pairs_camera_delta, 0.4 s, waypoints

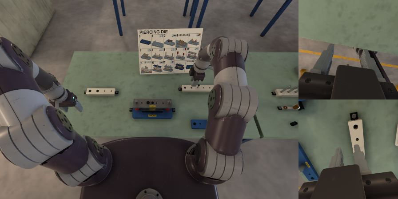R 271 -106 903, -1 49 87, 1 -87 49, 28. L -384 48 745, 0 49 87, 100 -1 0, 63. Base. Head -1 61. Camera 1730, 0 -48 -88

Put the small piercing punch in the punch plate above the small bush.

R: position x=+58 y=-6 z=+47 rotation rx=+0.5 ry=+0.2 rz=-0.1 | L: position x=+0 y=+0 z=-1 rotation rx=-0.1 ry=-0.2 rz=+0.0 | base forward=+0 left=+0 turn_left=+0.0 | head pan=-0.1 tilt=+0.0
